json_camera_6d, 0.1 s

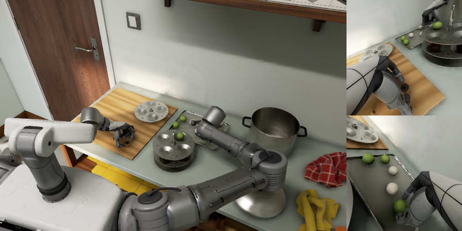R 166 93 1312, 1 77 64, 10 -64 76, 22, tips 14 23 134, 16 76 136, 7 47 80, -11 44 71. L -221 135 1278, 26 86 43, -65 49 -58, 19, tips 16 -26 122, 17 -76 124, 7 -47 80, -11 -43 71. Base. Camera 1768, -1 -77 -64
{"right": {"position": [0.166, 0.093, 1.312], "rotation": [-0.995, -0.060, 0.080, 0.100, -0.637, 0.765], "gripper": 0.022, "thumb": [0.014, 0.023, 0.134], "index": [0.016, 0.076, 0.136], "middle": [0.007, 0.047, 0.080], "ring": [-0.011, 0.044, 0.071]}, "left": {"position": [-0.221, 0.135, 1.278], "rotation": [0.716, 0.128, -0.686, -0.648, 0.489, -0.584], "gripper": 0.019, "thumb": [0.016, -0.026, 0.122], "index": [0.017, -0.076, 0.124], "middle": [0.007, -0.047, 0.080], "ring": [-0.011, -0.043, 0.071]}, "base": [0.000, 0.000, 0.000]}

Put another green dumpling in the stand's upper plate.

{"right": {"position": [0.165, 0.095, 1.314], "rotation": [-0.995, -0.060, 0.081, 0.101, -0.638, 0.764], "gripper": 0.015, "thumb": [0.014, 0.027, 0.134], "index": [0.016, 0.069, 0.135], "middle": [0.007, 0.047, 0.080], "ring": [-0.011, 0.044, 0.071]}, "left": {"position": [-0.221, 0.139, 1.281], "rotation": [0.717, 0.131, -0.685, -0.647, 0.491, -0.583], "gripper": 0.020, "thumb": [0.016, -0.025, 0.122], "index": [0.018, -0.076, 0.124], "middle": [0.007, -0.047, 0.079], "ring": [-0.011, -0.043, 0.071]}, "base": [0.000, 0.000, 0.000]}
